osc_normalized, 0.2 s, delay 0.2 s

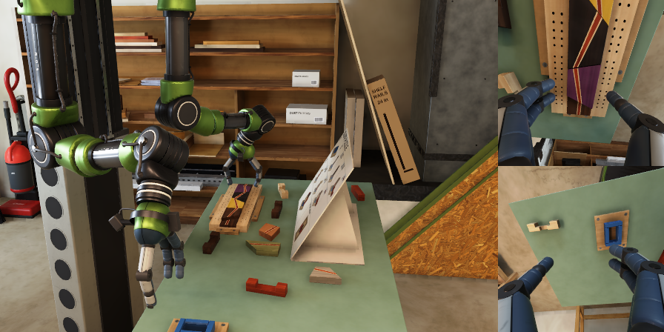R 418 -343 183, 10 -2 -100, -26 96 -4, 83, tips 0 -50 145, 12 49 146, -12 49 147. L 109 490 59, 1 3 -100, -94 -35 -2, 76, tips 0 47 145, 12 -46 147, -12 -46 147. Base. Camera 929 -946 650, -46 83 -31, 88 48 -1

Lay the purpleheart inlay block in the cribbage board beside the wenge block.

[-0.001, -0.005, -0.001, 0.000, 0.000, 0.000, -0.31, 0.000, 0.000, 0.000, 0.000, 0.000, 0.000, 0.000, 0.000, 0.000, -0.003, -0.004, 0.174, 0.103, -0.002, -0.001, -0.31, 0.000, 0.000, 0.000, 0.000, 0.000, 0.000, 0.000, 0.000, 0.000, 0.000, 0.000, 0.000]
